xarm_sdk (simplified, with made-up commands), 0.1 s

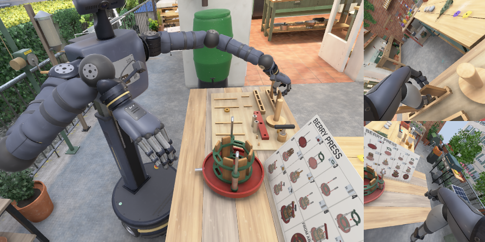R 538 -289 386, 0 0 -100, 100 0 0, 96, tips 15 -12 123, 21 106 124, 4 106 125, -13 107 122, -28 104 102. L 643 573 130, -9 15 -98, -86 -51 0, 24, tips 15 -28 125, 24 -66 126, 6 -66 125, -10 -40 66, -21 -39 59. Base. Camera 842 -534 745, -51 62 -59, 81 58 -10
right.set_servo_cartesian([537.5, -289.5, 386.4, -180.0, 0.0, 90.0])
right.set_gripper_position(850)
right.move_thumb(14.9, -12.1, 123.0)
right.move_index(21.1, 105.7, 124.2)
right.move_middle(4.0, 106.3, 125.3)
right.move_ring(-12.5, 106.7, 121.6)
right.move_little(-28.2, 104.4, 102.2)
left.set_servo_cartesian([642.8, 572.6, 130.4, -179.9, 10.2, -59.5])
left.set_gripper_position(210)
left.move_thumb(15.2, -27.7, 124.8)
left.move_index(23.7, -66.3, 125.8)
left.move_middle(6.2, -66.4, 125.3)
left.move_ring(-10.1, -40.2, 66.1)
left.move_little(-21.3, -39.3, 59.1)
base.move(0.0, 0.0, 0.0)

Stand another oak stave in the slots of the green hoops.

right.set_servo_cartesian([537.6, -289.4, 386.5, -180.0, 0.0, 90.0])
right.move_thumb(14.9, -12.0, 123.1)
left.set_servo_cartesian([642.9, 572.6, 130.7, -179.9, 10.2, -59.5])
left.set_gripper_position(123)
left.move_thumb(15.2, -33.7, 124.8)
left.move_index(23.7, -60.4, 125.8)
left.move_middle(6.2, -61.9, 125.3)
left.move_little(-21.0, -39.4, 59.2)
